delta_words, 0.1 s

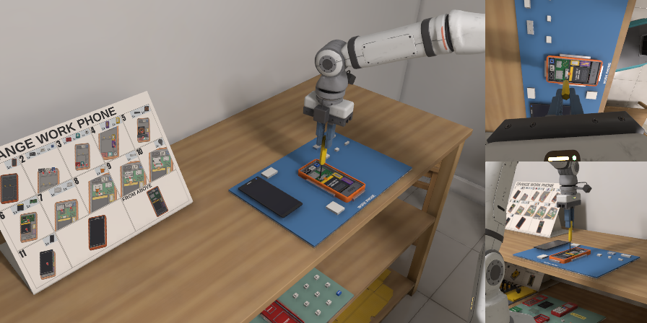R 206 639 994, 0 100 0, 81 0 -59, 13. Camera 775, 0 58 82, 100 0 0

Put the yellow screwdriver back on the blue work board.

R down 2 near 1 cw 1 close 6
